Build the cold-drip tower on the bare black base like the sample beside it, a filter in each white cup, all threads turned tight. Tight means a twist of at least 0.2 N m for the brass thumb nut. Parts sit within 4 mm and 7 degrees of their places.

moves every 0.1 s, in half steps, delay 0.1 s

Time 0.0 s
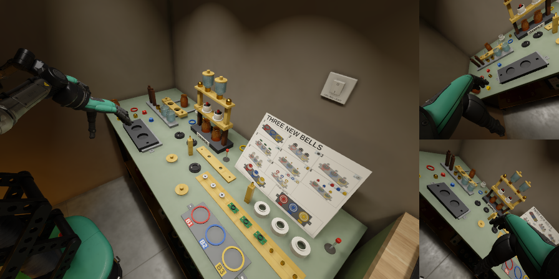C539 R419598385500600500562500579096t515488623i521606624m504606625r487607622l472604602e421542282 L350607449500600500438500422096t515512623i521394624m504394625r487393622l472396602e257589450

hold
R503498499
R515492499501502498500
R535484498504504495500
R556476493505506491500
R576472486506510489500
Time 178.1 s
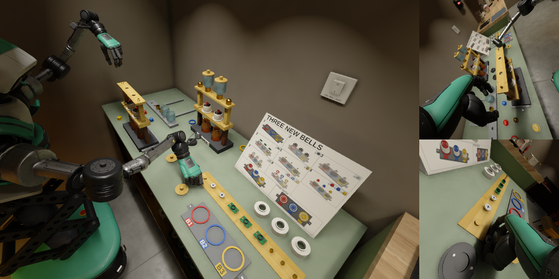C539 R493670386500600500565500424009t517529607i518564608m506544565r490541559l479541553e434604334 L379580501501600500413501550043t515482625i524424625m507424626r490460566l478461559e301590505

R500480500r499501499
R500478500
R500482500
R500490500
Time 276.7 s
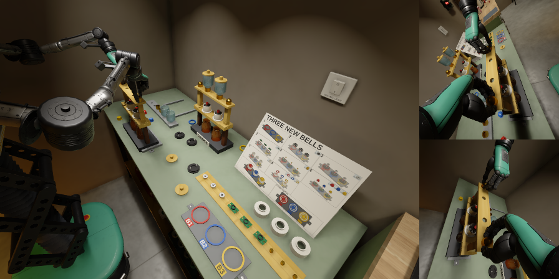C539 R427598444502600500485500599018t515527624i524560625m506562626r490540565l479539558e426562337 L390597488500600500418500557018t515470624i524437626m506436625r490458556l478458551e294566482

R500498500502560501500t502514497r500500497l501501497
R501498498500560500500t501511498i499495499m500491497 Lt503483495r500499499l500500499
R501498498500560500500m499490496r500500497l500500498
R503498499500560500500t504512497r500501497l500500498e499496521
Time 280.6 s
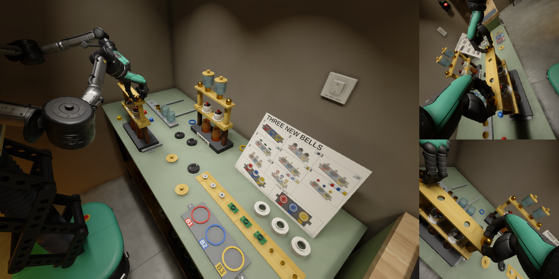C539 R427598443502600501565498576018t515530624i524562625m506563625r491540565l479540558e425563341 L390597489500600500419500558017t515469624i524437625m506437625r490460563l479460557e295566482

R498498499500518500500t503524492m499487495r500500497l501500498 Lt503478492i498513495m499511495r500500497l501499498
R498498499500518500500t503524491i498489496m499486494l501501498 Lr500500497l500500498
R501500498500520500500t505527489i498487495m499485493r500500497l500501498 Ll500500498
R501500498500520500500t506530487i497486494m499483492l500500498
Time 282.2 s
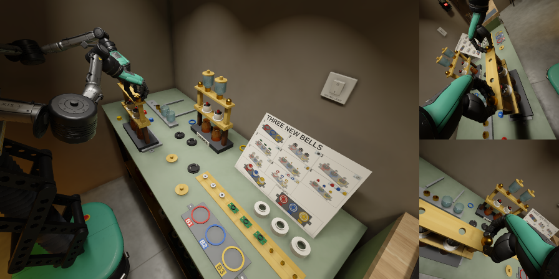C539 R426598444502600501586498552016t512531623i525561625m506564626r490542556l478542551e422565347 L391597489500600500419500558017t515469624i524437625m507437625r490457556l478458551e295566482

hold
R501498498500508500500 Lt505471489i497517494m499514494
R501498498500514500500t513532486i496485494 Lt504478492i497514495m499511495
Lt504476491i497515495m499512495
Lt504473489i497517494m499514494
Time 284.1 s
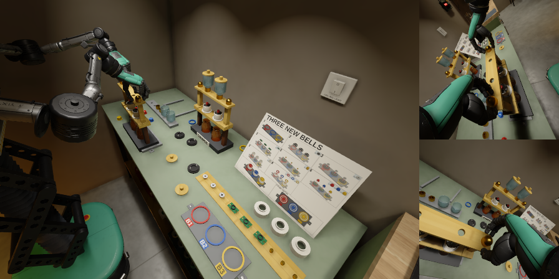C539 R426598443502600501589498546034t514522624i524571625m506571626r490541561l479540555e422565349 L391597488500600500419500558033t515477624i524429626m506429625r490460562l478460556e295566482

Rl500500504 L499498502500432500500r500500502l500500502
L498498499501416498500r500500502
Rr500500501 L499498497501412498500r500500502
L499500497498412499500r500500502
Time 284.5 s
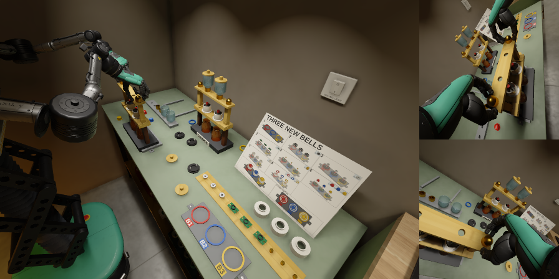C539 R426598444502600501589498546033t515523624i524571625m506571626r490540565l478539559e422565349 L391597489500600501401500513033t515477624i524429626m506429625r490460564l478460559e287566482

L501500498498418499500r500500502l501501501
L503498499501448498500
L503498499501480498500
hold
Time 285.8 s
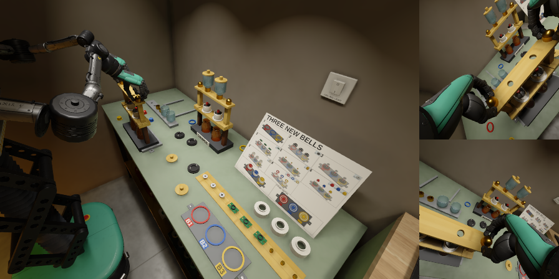C539 R426598443502600501589498545021t515527624i524563626m506563626r490540566l478539560e421565349 L391597488500600500406500467023t515474625i524436625m506436625r490460566l479461560e284566482

R500500500500502500500t503530489i497487495m499488494r500500497 L500500500500510500500m500502500
Rt504532487i498485494m499486493l501500497 L500498500500516500500t501487497i500505499m500504498r500499499l500500499
Rt504532487i498483494m499485493r500500497 L499498502500518500500t502479494i499510497m500507496r500500497l500500497
Rm500484493r500500497l501500498 L500498500500518500500t501484496i499507498m500506497l501500497
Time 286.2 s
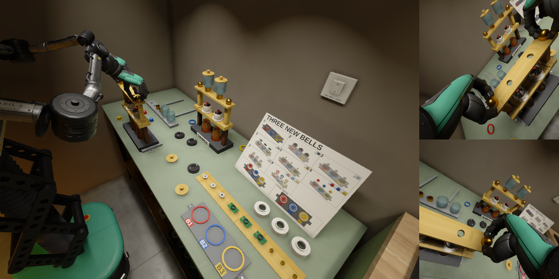C539 R426598443502600501590498544017t514530624i523563625m505562625r490540563l479539557e421565349 L391597488500600500404500473022t515474624i524435625m506438625r490460566l479461560e284566482

R500498500l501500498 L501498498500518500500t501483495i499508498m499508497r500500497
Rr500500497l500500498 L501498498501518498500t501480494i499510497m499509496r500500497l501499497
L501498498501520498500t501479493m499510496
Rt505531487r500501497l500500498 L501498498500520500500t501477492i498511496r500500497
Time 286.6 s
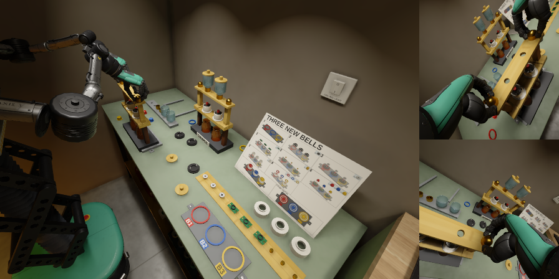C539 R427598443502600501590498544017t514530624i525562625m506562625r490540561l479539555e421565349 L391597489500600500401500486018t516471624i524436625m506439624r490460562l479461556e284565482

L501498498500520500500t500474490i498513496m500511495r500500497l500500498
Rr500501498l500501498 L501498498500518500500t500471488i498515495m500512494l500500498
L501496498500518500500t499470488m500512494r500499497l500500498
L499496497500518500500i498516494l500499498
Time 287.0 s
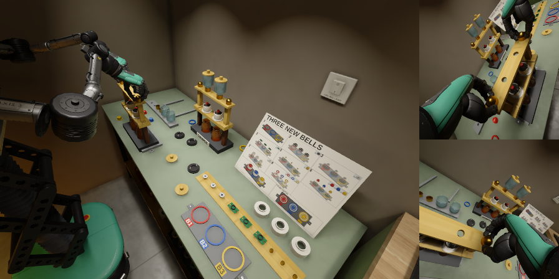C539 R427598443502600501590498544017t514530624i525562625m506562625r490541558l479540553e421565349 L391597489500600501400500500017t518470624i524436625m505440624r490460559l479460553e284565482

Rr499501499l500501499 L499498497500516500500
L501498498500510500500
L501498496500508500500t496471487r499499499l500499499
Rr500502499l500501499 L500498496500508500500
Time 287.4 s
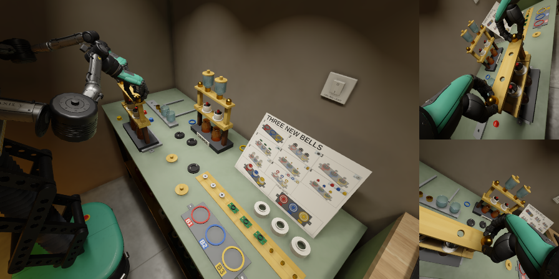C539 R427598443502600501590498544017t514530624i525562625m506562625r490542557l478541552e421565349 L391597489500600500400500510016t519470624i524436625m505441624r490459557l479459551e285565482

L500498496500508500500
L501498498500508500500t495471488r500498499
L501498498499508502500
L500498496499508502500
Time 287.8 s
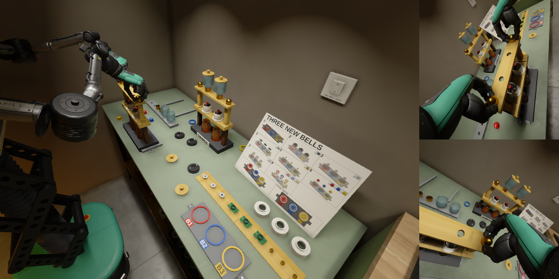C539 R427598443502600501590498544017t514530624i525562625m506562625r490543556l478542551e421565349 L391597489501600501401501515016t519470624i524436625m505441624r490458556l478458551e285566482

L500498496500508500500t494471488
Rt506531487i496483494 L499498497500508500500
L500498500500498500500
Lt492471488
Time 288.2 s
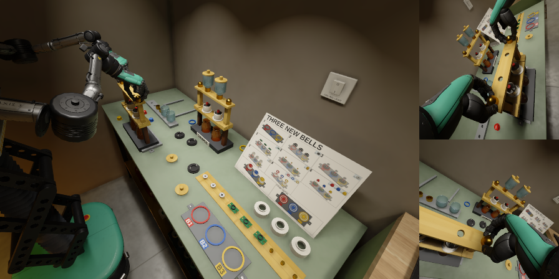C539 R427598443502600501590498544017t514530624i525562625m506562625r490543556l478542551e421565349 L391597489501600500402500519016t519470624i524436625m505441624r490457555l478458551e286566482

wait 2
L499498497
Rt503517495i498491497m500492497 Lt496485495i499508498m500506498
R501500498t501500500i500499500m500499500 Lt501500500i500500501m500500501
Rt500499500i500501500m500501500 Lt501501500i500499500m500499500
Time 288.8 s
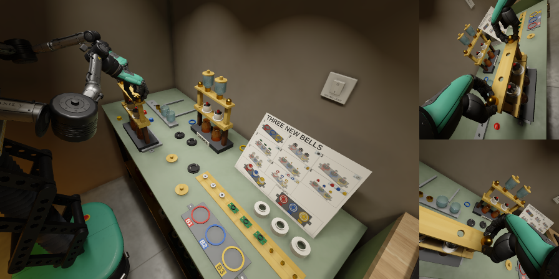C539 R426598444502600501590498544018t515529624i524562626m506562625r490543556l478542551e421565349 L391597489501600500401501517017t518470624i524436625m505440624r490457555l478458551e286566482

Rt500499500i500502500m500502500 Lt500501500i500499500m500498500
R500492500t500499500i500502500m500502500 L500490500t499501499i500498499m500497499
R500474500t500498500i500503500m500503500 L500476500t499502500i500497500m500497500
R501462496t500493500i500509500m500509500r500498503l501498503 L503460499t498508500i500490500m500489500r500502504l500501503
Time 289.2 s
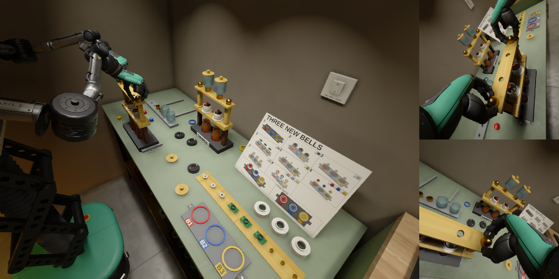C539 R427597443502600501590498544023t514526624i524565626m506565625r490543556l478542551e421565349 L391596489500600500401500517022t518473624i524434625m505437624r490457555l478458551e286565482

R503464493t501492500m500510500r500499503l500499503 L509452499i500492501m501489501r500501503
R514476475t501495500m500507500r500498507l501498506 L527454502t498505500i500495500m501492501r500502507l501502506
R529492451500498500500r500499504 L555466506t498505500i499496500m501493500r500501504l500501503
R543510426500494500500t500503500i500497500m500497500l500499502 L577486510
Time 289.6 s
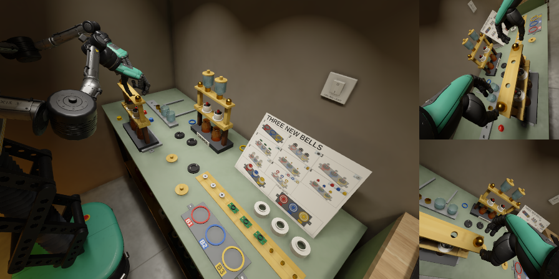C539 R428590440502600501590498544039t515520624i524573626m506574625r490541561l478540555e423563348 L395587489501600500402501517039t516480624i524426625m506427625r490459561l478460555e290564483

R549522410500492500500r500500502l500500502e518502396 L589508514499500502500r500500502l500500502
R547528400498490499500t500503500l501499502e512498383 L578530515i500499500m500499500r500500502
R537528396497488501500r500500502e503496379 L558548511r500500502
R531528396497486501500r500500502l500500502e493492378 L539568510r500500502l501500502
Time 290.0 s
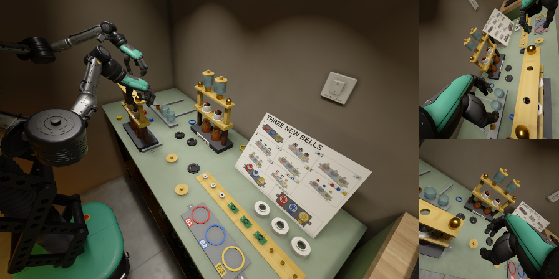C539 R438595421502600501587498550033t515523624i524570626m506571625r490541564l479539558e426563327 L412590492499600499402499518046t515483624i523423625m506423625r490459564l478460558e309563481

R528530397498486499500l500500501e483484376 L529584509r500500502
R529536402498486499500e476476384 L521582508
R531546407497486501500r500499501 L513564505l500501501
R529562417499486502500 L507540503
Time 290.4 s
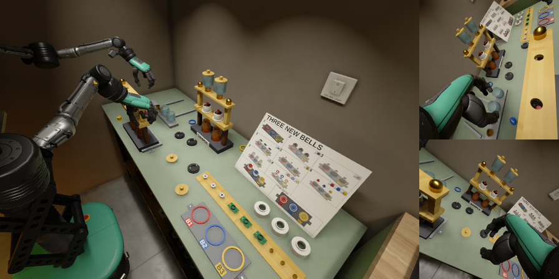C539 R444603399502600500581499559032t515523624i524570626m506571625r490541565l479539559e423560301 L418605494499600499402500518046t515484624i523423625m506423625r490459566l479460559e315568477

R527576429499488502500
R523586440498490499500
R518588451498492499500
R514580463500494500500
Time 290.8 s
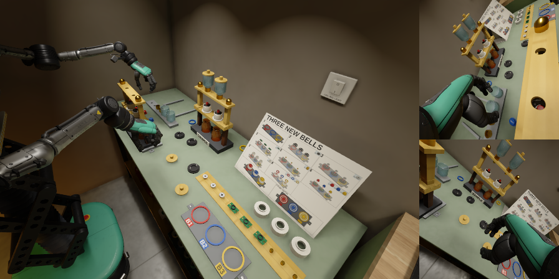C539 R450619384501600499576500565032t515523624i524570626m506571625r490540566l479539559e417557286 L418609494500600500402500517046t515484624i523423625m506423625r490459566l478461560e316569476

R510560474 L500500500
R506536483
R503514493500500500500
R500502500
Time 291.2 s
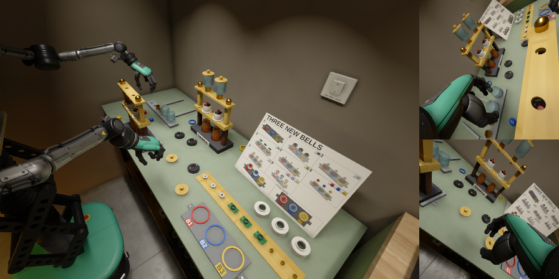C539 R452631379501600499574500567032t515523624i524570626m506571625r490540566l479539559e414558283 L418609494500600500402500517046t515484624i523423625m506423625r490459566l478461560e315569476

hold
hold
hold
hold
B504503500
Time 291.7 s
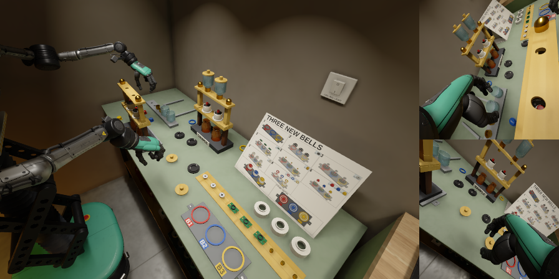C539 R452631379501600499574500567032t515523624i524570626m506571625r490540566l479539559e414558283 L418609494500600500402500517046t515484624i523423625m506423625r490459566l478461560e315569476

B512509500
B520516500
B527522500
B532526500
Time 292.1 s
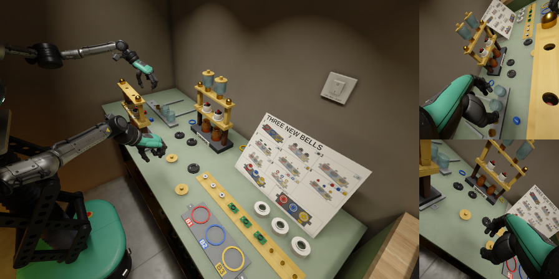C539 R454630385501600500574499567032t515523624i524570626m506571625r490540566l479539559e416558289 L420608500500600500402500517046t515484624i523423625m506423625r490459566l478461560e317569481

B536528500
R500500500 B537529500
B536528500
B532526500
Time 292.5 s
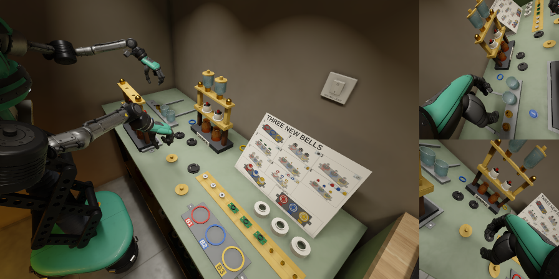C539 R459631405501600499574500567032t515523624i524570626m506571625r490540566l479539559e421558307 L425609520500600500402500517046t515484624i523423625m506423625r490459566l478461560e322569500

B528522500
B522518500
B515512500
hold
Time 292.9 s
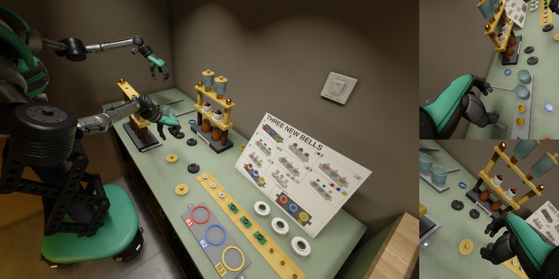C539 R462631420501600499574500567032t515523624i524570626m506571625r490540566l479539559e425558322 L429609534500600499402500517046t515484624i523423625m506423625r490459566l478461560e326569515

hold
hold
hold
hold
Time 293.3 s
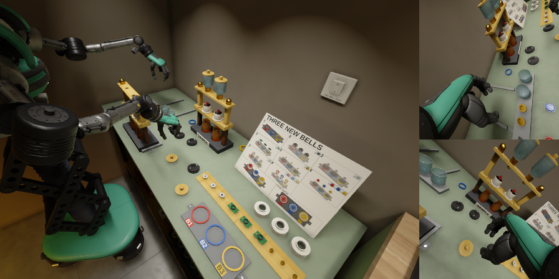C539 R462630419501600499574499567032t515523624i524570626m506571625r490540566l479539559e425558324 L429608534500600500402500517046t515484624i523423625m506423625r490459566l478461560e326569517

hold
hold
hold
hold
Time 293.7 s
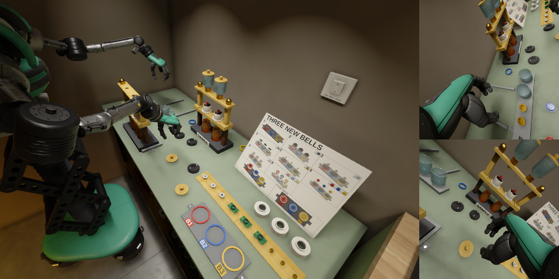C539 R463631420501600499574500567032t515523624i524570626m506571625r490540566l479539559e425558324 L429609535500600500402500517046t515484624i523423625m506423625r490459566l478461560e326569517

hold
hold
R499518502 L490522503500498500500
R499540502500502500500 L479548505500494500500
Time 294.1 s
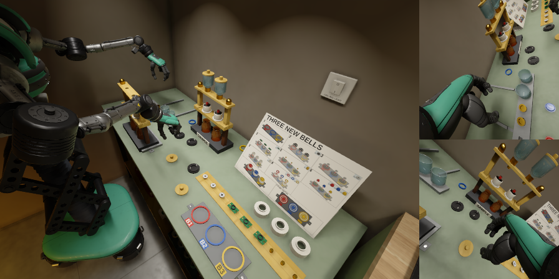C539 R463631420501600499574499567032t515523624i524570626m506571625r490540566l479539559e425558324 L429609534500600500402500517046t515484624i523423625m506423625r490459566l478461560e326569517

R497568501500506500500 L467572507500488500500
R497584503500508500500 L461586507500482500500
R497588501500508500500 L464602505500476500500
R498580499500508500500 L474608505500474500500
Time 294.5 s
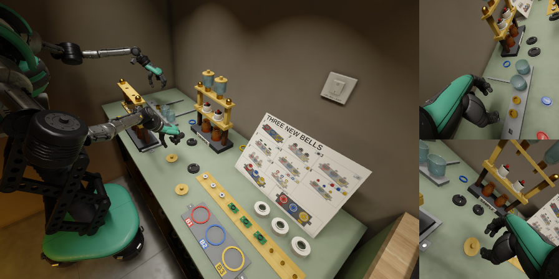C539 R462646420501600499577500564032t515523624i524570626m506571625r490540566l479539559e425564327 L422625536500600500400500507046t515484624i523423625m506423625r490459566l478461560e319575516

R500562500501506498500 L488606504500476500500
R500542500 L495598502500480500500
R500522500 L498578499501486498500
L498554499
